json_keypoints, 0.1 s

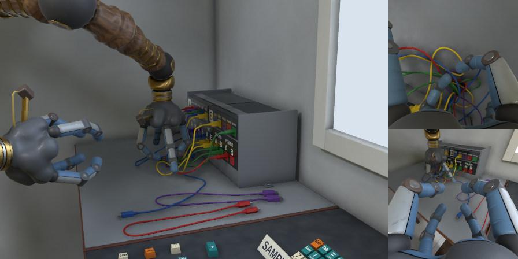R 456 -17 980, 54 82 -18, 52 -49 -69, 55, tips 0 -37 179, 37 0 178, 0 37 179, -37 0 179. L 572 351 836, 0 0 -100, -95 -30 0, 20, tips 0 20 163, 144 0 160, 0 -20 163, -146 0 157. Base. Camera 727 -830 1209, -5 97 -23, 100 5 -3
{"right": {"points": [391.9, -116.3, 1001.7, 436.9, 0.9, 1006.0, 476.0, -35.9, 954.2], "thumb": [0.0, -37.3, 178.7], "index": [37.1, -0.1, 178.4], "middle": [0.0, 36.9, 178.5], "ring": [-37.3, 0.2, 179.0]}, "left": {"points": [572.4, 351.5, 956.4, 553.0, 345.1, 836.4, 591.1, 357.3, 836.3], "thumb": [0.0, 19.9, 162.8], "index": [143.6, 0.1, 159.8], "middle": [0.3, -19.7, 162.9], "ring": [-146.1, 0.2, 157.4]}, "base": [0.0, 0.0, 0.000]}

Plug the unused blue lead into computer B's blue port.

{"right": {"points": [392.4, -116.2, 1001.4, 437.4, 1.0, 1005.8, 476.5, -35.8, 954.0], "index": [37.2, -0.1, 178.4], "middle": [-0.7, 37.7, 178.6], "ring": [-37.3, 0.2, 179.1]}, "left": {"points": [573.0, 351.2, 944.4, 555.8, 345.4, 824.4, 590.2, 356.3, 824.4], "thumb": [0.0, 16.9, 162.8], "index": [146.3, 0.1, 157.2], "middle": [0.3, -16.7, 162.9], "ring": [-146.3, 0.2, 157.2]}}
